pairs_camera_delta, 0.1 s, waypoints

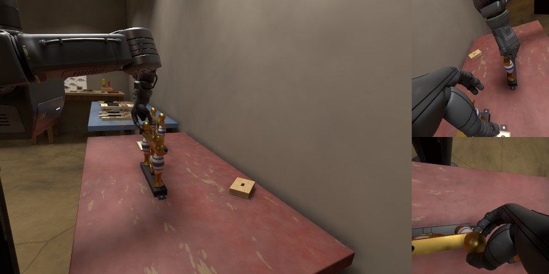R -241 -48 841, 44 89 8, -85 39 36, 29, tips 11 16 104, 20 57 105, 5 57 105, -8 34 49, -18 33 44. L -329 -196 1035, -21 98 1, -85 -19 49, 58, tips 12 -4 104, 20 -74 105, 5 -74 105, -8 -34 56, -18 -33 50. Camera 386, 7 -96 -27

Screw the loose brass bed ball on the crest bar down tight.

R: position x=+0 y=-1 z=+0 rotation rx=-1.5 ry=+21.7 rz=+5.9 grip=-15 thumb thumb_x=+5 thumb_y=+17 thumb_z=-3 index index_x=-1 index_y=-8 index_z=-2 middle middle_x=+0 middle_y=-8 middle_z=-3 ring ring_x=+0 ring_y=+1 ring_z=-1 little little_x=+0 little_y=+1 little_z=-1 | L: position x=+0 y=+0 z=-1 grip=+1 thumb thumb_x=+0 thumb_y=+0 thumb_z=+0 index index_x=+0 index_y=+0 index_z=+0 middle middle_x=-1 middle_y=+0 middle_z=+0 ring ring_x=+0 ring_y=+0 ring_z=-2 little little_x=+0 little_y=+1 little_z=+0
